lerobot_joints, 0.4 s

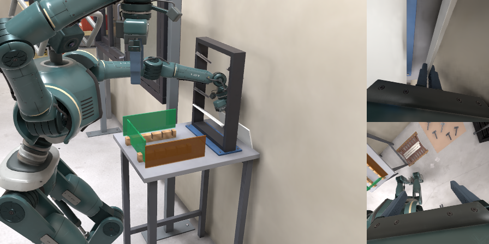R joints 3 141 24 81 -37 115 -166, 314 -364 520, 0 0 -100, 0 -100 0, 110. L joints 87 31 -104 32 -68 58 -73, 700 357 83, 37 -16 -91, 88 38 29, 6. Torso joints 303. Base. Camera 371 -1213 765, 6 91 -40, 100 -5 4
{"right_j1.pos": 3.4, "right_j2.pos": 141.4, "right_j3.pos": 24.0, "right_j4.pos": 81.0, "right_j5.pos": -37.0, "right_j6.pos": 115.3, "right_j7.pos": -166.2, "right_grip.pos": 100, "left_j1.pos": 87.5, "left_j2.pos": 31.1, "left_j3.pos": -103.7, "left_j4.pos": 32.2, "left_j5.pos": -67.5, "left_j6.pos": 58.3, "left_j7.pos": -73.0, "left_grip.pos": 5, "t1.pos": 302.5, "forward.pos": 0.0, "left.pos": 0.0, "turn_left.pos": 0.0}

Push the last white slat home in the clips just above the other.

{"right_j1.pos": 3.6, "right_j2.pos": 141.2, "right_j3.pos": 24.0, "right_j4.pos": 81.1, "right_j5.pos": -37.1, "right_j6.pos": 115.3, "right_j7.pos": -166.1, "right_grip.pos": 100, "left_j1.pos": 95.3, "left_j2.pos": 43.4, "left_j3.pos": -110.0, "left_j4.pos": 58.4, "left_j5.pos": -79.4, "left_j6.pos": 46.6, "left_j7.pos": -57.1, "left_grip.pos": 0, "t1.pos": 302.8, "forward.pos": 0.0, "left.pos": 0.0, "turn_left.pos": 0.0}
